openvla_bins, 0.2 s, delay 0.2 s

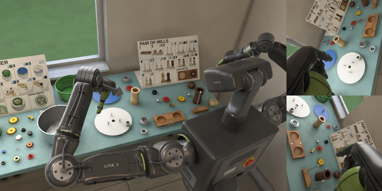R 405 -113 1218, -2 69 73, -88 -35 31, 72, tips 15 -12 123, 15 105 124, 6 44 74, -10 40 66, -22 39 59. L -147 24 1015, -14 71 69, -41 59 -69, 72, tips 15 12 123, 16 -105 124, 6 -44 74, -10 -40 69, -21 -38 63. Base. Camera 1079, 6 -74 -67

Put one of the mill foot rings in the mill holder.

125 127 128 128 128 128 191 128 128 128 128 128 128 128 128 128 128 128 128 128 128 128 125 128 129 128 128 128 190 128 128 128 128 128 128 128 128 128 128 128 128 128 128 127 149 151 124
